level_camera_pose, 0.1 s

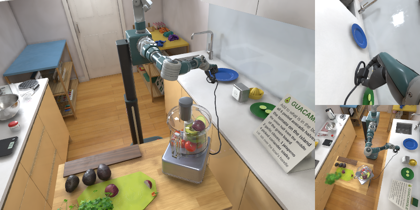R 354 693 1318, 44 89 -10, 46 -13 88, 22, tips 15 20 125, 14 70 125, 6 45 63, -10 43 56, -22 41 51. Base. Camera 886, -4 56 83, 100 7 0
R589673580544589490546487588022t500500500i500500500m500500500r500500500l500500500 B500500500

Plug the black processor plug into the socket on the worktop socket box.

R588673580544589490546487588007t501518496i503482495r500499500 B504504513
